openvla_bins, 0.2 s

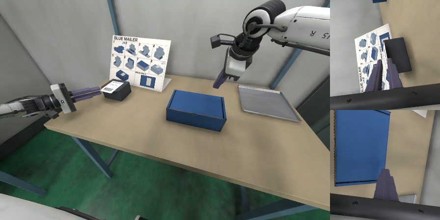R 225 -109 511, -1 39 92, 31 -88 37, 0. L -350 -100 613, 74 -35 57, -9 79 60, 14. Base. Head 15 42. Camera 420, 0 -74 -67

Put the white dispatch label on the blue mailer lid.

129 128 128 128 128 128 0 132 126 131 128 127 129 0 128 128 128 128 128
